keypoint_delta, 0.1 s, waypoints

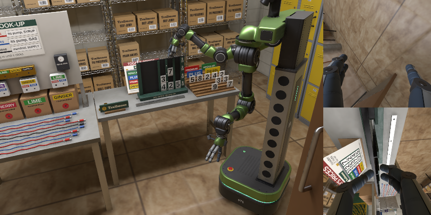R 28 686 2056, -40 90 -16, 32 -3 -95, 13, tips 0 -16 146, 12 15 147, -12 15 147. L 252 1067 1221, -38 81 -45, 52 59 62, 126, tips 0 75 145, 12 -74 147, -12 -74 147. Base. Camera 1760, -3 49 87, 100 6 0

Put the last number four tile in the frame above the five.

R520470520499500504501500496t500498500i500502500m500503500 L500499500 B500500501
